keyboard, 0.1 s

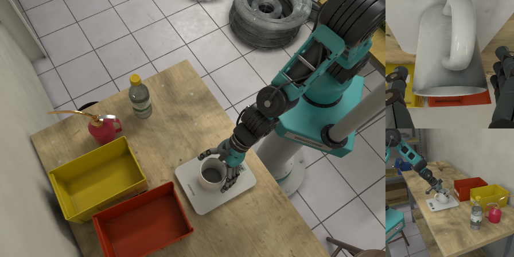R 93 891 251, -44 82 -37, 64 0 -77, 102, tips 0 -59 123, 19 57 124, 0 58 124, -19 58 124. Camera 984, 3 92 40, 100 -3 0

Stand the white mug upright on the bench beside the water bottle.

> f1 s1 x5
